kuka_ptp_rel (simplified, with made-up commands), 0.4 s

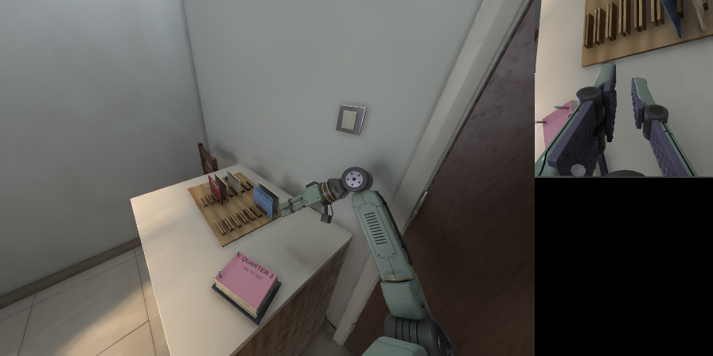R joints 54 64 -51 102 104 -94 10, 731 46 144, 11 76 -64, 62 -56 -56, 14. Torso joints 617. Base. Camera 245 18 552, 85 17 -50, 20 -98 0

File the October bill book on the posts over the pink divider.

PTP_REL {A1 -4.30, A2 2.94, A3 0.64, A4 -1.05, A5 -12.04, A6 4.78, A7 -7.12}
SET_torso({t1 1.0})
